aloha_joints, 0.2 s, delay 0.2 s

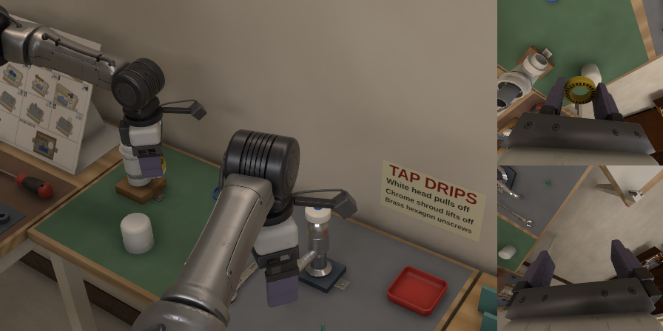R joints 93 29 -82 81 -89 100 -127, 603 -152 307, 0 0 -100, 0 -100 0, 94. L joints 89 58 -99 102 88 -81 32, 518 331 167, 0 0 -100, -21 -98 0, 47. Torso joints 472. Base. Camera 417 -823 1003, 19 77 -60, 96 -29 -6
[1.559, 1.007, -1.722, 1.781, 1.527, -1.412, 0.562, 0.50, 1.625, 0.500, -1.427, 1.411, -1.550, 1.745, -2.225, 1.00, 0.472, 0.000, 0.000, 0.000]

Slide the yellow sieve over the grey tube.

[1.625, 1.200, -1.712, 1.723, 1.573, -1.479, 0.306, 0.45, 1.628, 0.499, -1.426, 1.410, -1.549, 1.749, -2.225, 1.00, 0.469, 0.000, 0.000, 0.000]
